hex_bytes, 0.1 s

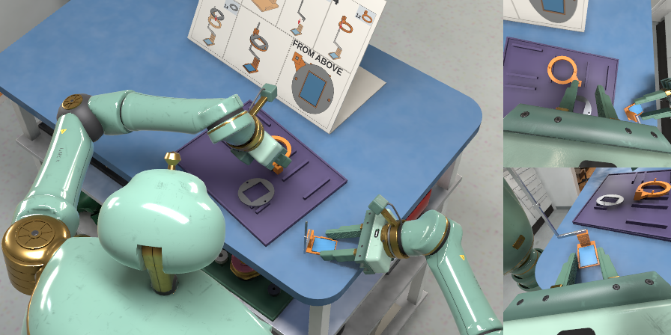R 109 1347 812, -83 50 24, 27 -1 96, 37. L 13 1271 966, 42 86 28, 62 -5 -78, 33. Base. Camera 1363, -2 80 59, 100 3 0

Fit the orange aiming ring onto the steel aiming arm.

800800800800800800C3F7FA7D68668217EB7F8B3D800800800
